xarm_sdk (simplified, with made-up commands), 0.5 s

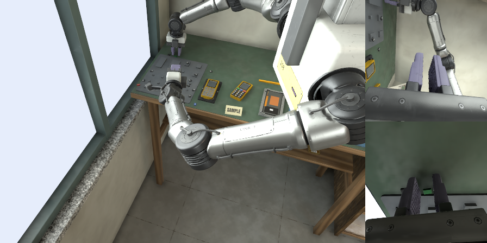R 406 -666 879, 0 0 -100, -98 20 0, 23. L 416 -297 1045, -12 -99 1, 1 1 100, 14. Base. Camera 433 661 1787, -3 -67 -74, -100 4 1
right.set_servo_cartesian([406.4, -665.8, 879.4, 180.0, -0.2, -101.6])
right.set_gripper_position(210)
left.set_servo_cartesian([416.4, -297.0, 1045.1, 89.5, 0.4, -6.6])
left.set_gripper_position(122)
base.move(0.0, 0.0, 0.0)

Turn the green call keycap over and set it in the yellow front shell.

right.set_servo_cartesian([406.6, -665.6, 873.5, 180.1, -0.2, -101.5])
right.set_gripper_position(92)
left.set_servo_cartesian([416.4, -296.9, 1045.4, 89.5, 0.4, -6.6])
base.move(-0.1, -0.2, 0.0)
